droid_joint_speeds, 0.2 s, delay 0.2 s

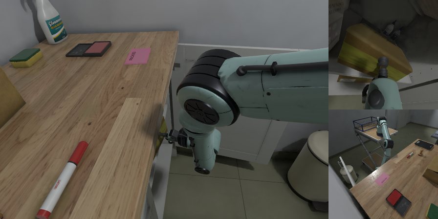R joints 31 105 -17 73 -15 -84 145, 759 -492 648, 96 -23 -16, -3 -65 76, 0. Camera 620 -4 1199, 15 -75 -65, -99 -14 -8

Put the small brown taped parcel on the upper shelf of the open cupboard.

[0.11, 0.16, 0.13, -0.43, -0.33, 0.31, 0.00, 1.00]
